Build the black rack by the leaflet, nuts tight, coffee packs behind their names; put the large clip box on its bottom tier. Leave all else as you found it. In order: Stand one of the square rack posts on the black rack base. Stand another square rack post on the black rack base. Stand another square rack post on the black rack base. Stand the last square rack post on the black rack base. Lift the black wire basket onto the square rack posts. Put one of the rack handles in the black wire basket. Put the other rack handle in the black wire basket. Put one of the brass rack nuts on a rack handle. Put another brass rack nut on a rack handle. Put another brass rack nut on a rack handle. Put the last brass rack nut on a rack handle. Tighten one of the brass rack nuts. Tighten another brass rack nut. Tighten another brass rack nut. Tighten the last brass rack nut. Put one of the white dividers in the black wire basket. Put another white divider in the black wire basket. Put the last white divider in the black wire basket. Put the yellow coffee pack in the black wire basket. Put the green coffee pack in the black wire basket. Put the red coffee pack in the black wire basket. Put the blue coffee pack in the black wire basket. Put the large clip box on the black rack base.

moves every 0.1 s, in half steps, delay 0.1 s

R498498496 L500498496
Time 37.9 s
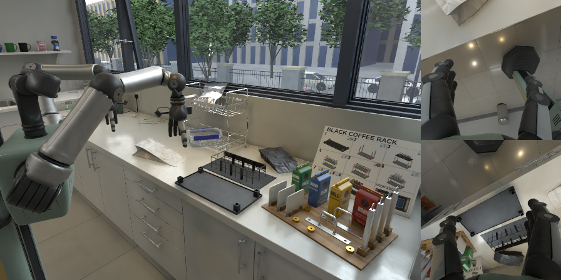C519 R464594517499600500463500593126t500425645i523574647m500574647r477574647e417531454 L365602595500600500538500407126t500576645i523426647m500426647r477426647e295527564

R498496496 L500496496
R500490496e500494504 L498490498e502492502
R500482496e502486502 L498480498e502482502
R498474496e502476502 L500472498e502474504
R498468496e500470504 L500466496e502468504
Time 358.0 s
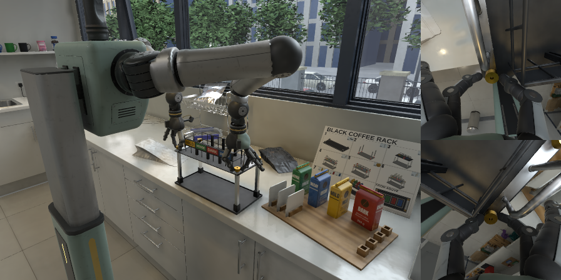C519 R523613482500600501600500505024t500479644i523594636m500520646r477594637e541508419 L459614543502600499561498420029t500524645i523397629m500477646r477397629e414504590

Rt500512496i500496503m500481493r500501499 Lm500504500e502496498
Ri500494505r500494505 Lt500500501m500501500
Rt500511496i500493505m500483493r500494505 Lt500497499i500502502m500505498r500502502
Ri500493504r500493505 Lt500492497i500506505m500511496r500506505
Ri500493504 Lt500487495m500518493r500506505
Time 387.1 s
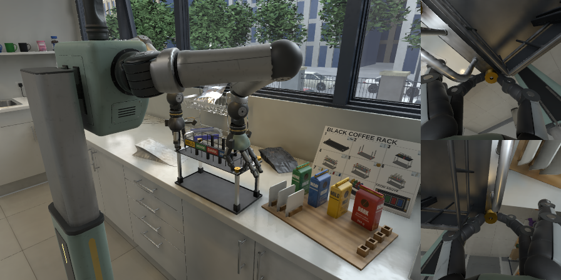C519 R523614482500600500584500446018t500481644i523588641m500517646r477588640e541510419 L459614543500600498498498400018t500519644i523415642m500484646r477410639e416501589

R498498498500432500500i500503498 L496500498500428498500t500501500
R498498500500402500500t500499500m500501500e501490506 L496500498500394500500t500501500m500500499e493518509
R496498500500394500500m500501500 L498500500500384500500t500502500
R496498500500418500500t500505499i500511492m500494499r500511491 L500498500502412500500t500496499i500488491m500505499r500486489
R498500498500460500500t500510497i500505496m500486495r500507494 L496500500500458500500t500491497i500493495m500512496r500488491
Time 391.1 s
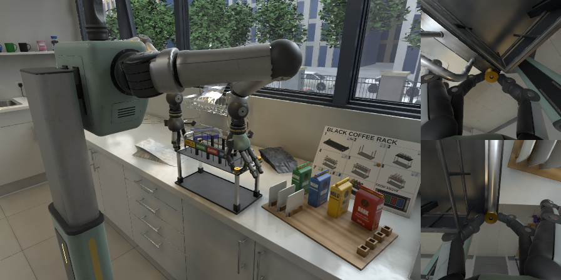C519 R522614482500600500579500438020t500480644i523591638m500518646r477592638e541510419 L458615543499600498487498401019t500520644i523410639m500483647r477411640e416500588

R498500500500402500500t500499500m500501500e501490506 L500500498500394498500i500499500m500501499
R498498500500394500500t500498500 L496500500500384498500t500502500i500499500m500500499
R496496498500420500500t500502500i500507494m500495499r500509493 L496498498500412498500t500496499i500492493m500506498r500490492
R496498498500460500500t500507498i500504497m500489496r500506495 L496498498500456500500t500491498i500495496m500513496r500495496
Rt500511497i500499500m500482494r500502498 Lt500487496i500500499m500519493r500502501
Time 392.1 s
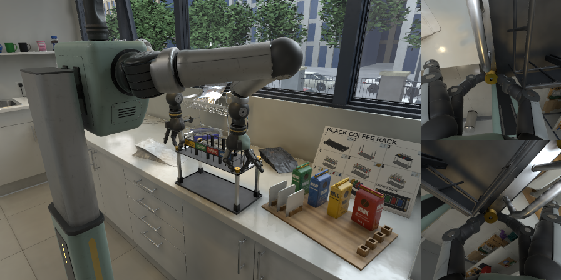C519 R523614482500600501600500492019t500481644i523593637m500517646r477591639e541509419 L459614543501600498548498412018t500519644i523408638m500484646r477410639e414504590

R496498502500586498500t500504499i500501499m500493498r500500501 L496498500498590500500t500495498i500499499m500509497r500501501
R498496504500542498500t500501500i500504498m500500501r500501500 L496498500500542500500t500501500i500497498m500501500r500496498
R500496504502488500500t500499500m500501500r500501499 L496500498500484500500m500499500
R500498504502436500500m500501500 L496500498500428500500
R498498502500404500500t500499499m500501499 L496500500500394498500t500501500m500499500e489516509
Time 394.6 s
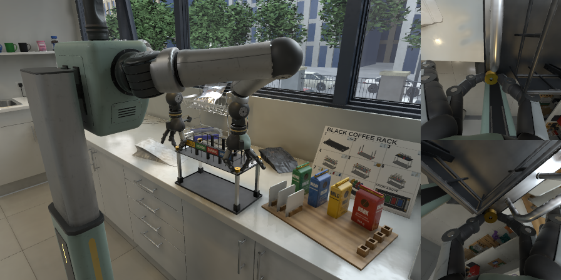C519 R523614482500600500599500515020t500480644i523597634m500518646r477597634e541509419 L459615543502600499569498428019t500520644i523404634m500484645r477404634e414506591

R496498502500568500500t500508498i500493505m500487496r500493504e500500504 L498498500500574500500i500507504r500507504e507482493
R496498500500598500500i500493504m500487495r500493504 L498498500500606500500i500507504m500516494r500506504
R496498500500608500500t500507498i500494504r500493504 L496498500500616500500t500490496i500507504m500515494r500506503
R496498500500584500500t500504499i500499501m500493498r500499501 L496498498498592500500t500495498i500501501m500508497r500501500
R498498502502538498500t500500499i500504498m500499500r500504498 L500498500498542498500t500499500i500496498m500501500r500496498
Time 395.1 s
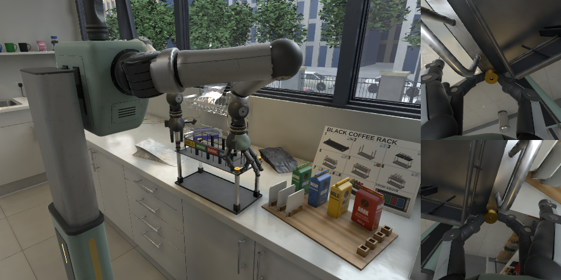C519 R523614482500600500588500452019t500481645i523587641m500518646r477585642e541510419 L458615543500600498506498400019t500520644i523415641m500484646r477415641e415502589

R500498504502486498500t500499500m500501500e499492510 L504498500500484498500t500501500m500499500
R500498504500434500500t500499500i500503498m500501500 L504498500500428500500t500502500
R500498502500402500500t500499500 L502500500500394500500t500502500m500499500e495518507
R498500500500392500500t500498500m500500499 L500500500502382498500
R496498498500416500500t500497500m500502500 L496498498502408498500t500502500m500498500
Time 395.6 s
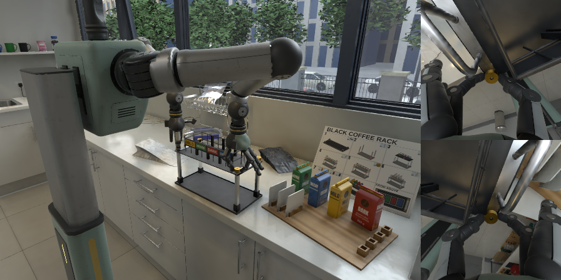C519 R523614483500600501594500467023t500480645i523591639m500520647r477588640e541509419 L459614543500600498522498402022t500522645i523411640m500482646r477411639e414503590

R496498498500460500500m500502500 L494498499500456500500
L496498498500488500500
L498500500i500497498m500498500r500497498
Li500492494m500498500r500492495
Rt500503500i500511491r500514489 Lt500497500i500487490m500503500r500487490
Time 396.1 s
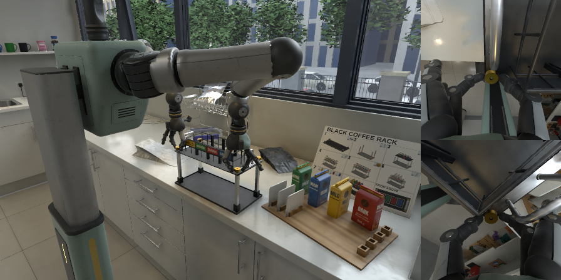C519 R523614482500600501599500515028t500477645i523591638m500522647r477588640e541509419 L459614543502600499569498428026t500524645i523411639m500480646r477410639e414505591

Rt500505500 Lt500496500
Lt500496500
Rt500501500m500498499r500505496 Lt500496500m500499500
Rt500505498i500499500m500489497r500500501 Lt500493498i500501501m500511496r500498498
Rt500512495i500495504m500477491r500496503 Lt500485494i500506505m500524489r500501500
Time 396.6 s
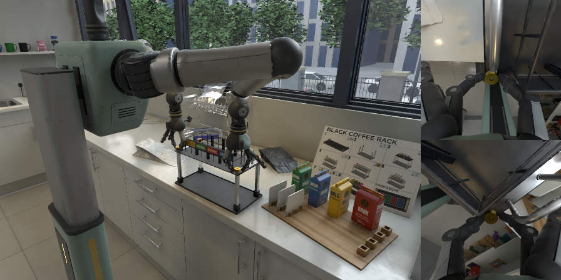C519 R523614482500600501599500515026t500480645i523602630m500523647r477602629e541509419 L459615543502600499569498427022t500522645i523398630m500481646r477401632e414505591

Rt500520491i500494505m500466484r500494505 Lt500478490m500534482r500504503
R496496500t500521491i500494505m500466483r500491507 Li500506505m500532483r500505504
Rt500520491i500494505r500494504 Lt500478490i500506505r500504503
Ri500493505r500497502 Li500507505r500503502
Ri500493504r500499500 Li500507505
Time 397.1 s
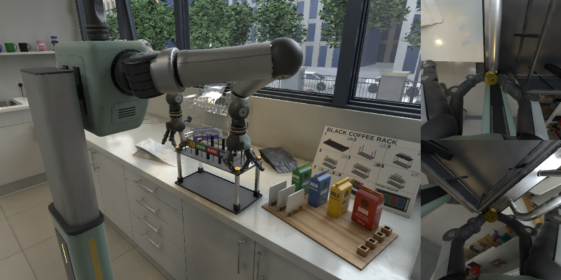C519 R523614481500600500599500514017t500483644i523595635m500517646r477590639e541509419 L459615543502600499568498427018t500520644i523405635m500484645r477408638e414505591

Ri500493504 Li500506504
R497496506502508500500i500493504 L496498500500510500500i500506504r500499499
R497496506502524500500i500493504r500503498 L496498500500526500500
R497496508502536500500i500493504m500471485 L496498500498536498500
R497496508500540500500i500494503e501498510 L496498500498538498500
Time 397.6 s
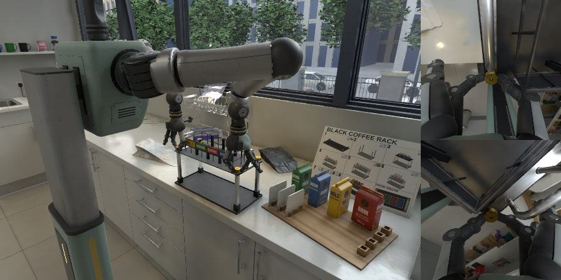C519 R523614481500600500600500506016t500483644i523585642m500517645r477585643e541509419 L459615543501600499561498421017t500519644i523414642m500484645r477414642e414505591

R497496506500532500500e501496508 L496498500500530500500
R499496506502518500500 L498498500500516500500
Rt500509496m500484494r500502499 Lt500489496m500517493r500498499
Rt500501500i500502499m500499500r500501500 Lt500501500m500501500r500499500
Rt500499500m500501500 Lm500499500
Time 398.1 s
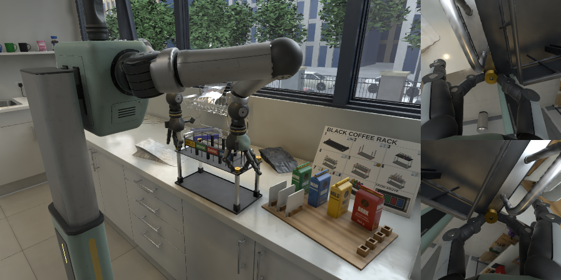C519 R523614482500600500599500484017t500482644i523579645m500517645r477585643e541509419 L459615543501600498543498410017t500519644i523415642m500484645r477415643e414504591

R498496502500500500500 L498498500500498500500t500501500
R498498502500498500500t500499500m500500499r500499500
R498498500t500499500i500502499m500501500r500500501 Lt500501500i500499499m500499500
R498498498500490500500t500496500i500503499m500503500r500502499 L496498500500492500500t500504500i500498499m500496500r500499499
R496498498500476500500 L496498500500476500500m500495500
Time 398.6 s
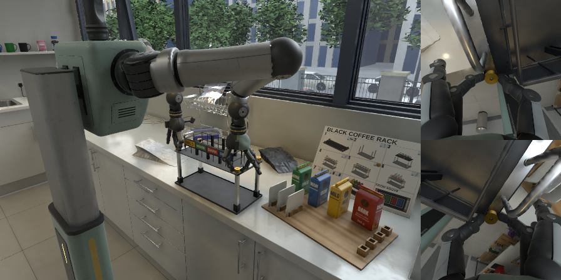C519 R523614483500600501599500485022t500480644i523581644m500520646r477585642e541509419 L459615543501600498544498410021t500521644i523415642m500482646r477415642e414504590

R496498500500464498500m500502500 L496500500500464500500i500498499m500497500r500499500
R498498500500460498500t500498500i500508495r500507495 L498500500500460498500t500501500i500494496m500498500r500494496e502502498
R498498500500470500500t500498500i500511492m500501500r500510493 L498498500502468498500i500490493m500499500r500488492
R498498498500488500500i500512492m500502501r500508494 Lt500501500i500490493m500498500r500487490
Rt500498501i500512491r500511491 Li500492493m500498501
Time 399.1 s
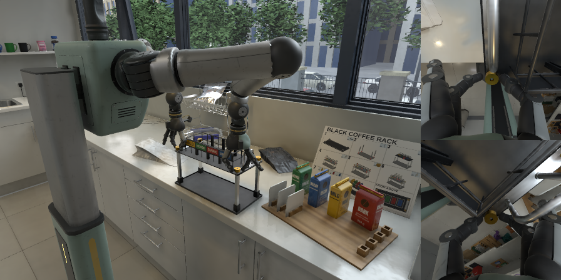C519 R523614483500600501599500513028t500476644i523589639m500522646r477590639e541509419 L459615543502600499568498426029t500525644i523408638m500478646r477410639e414505591

R496498498500500500500r500508493 Li500493494r500493494
R496498500i500506495r500507494
Rt500503500i500504497m500497500
Rt500505500m500495500r500502498 Li500498498
Rt500505500m500495500 Lr500499499
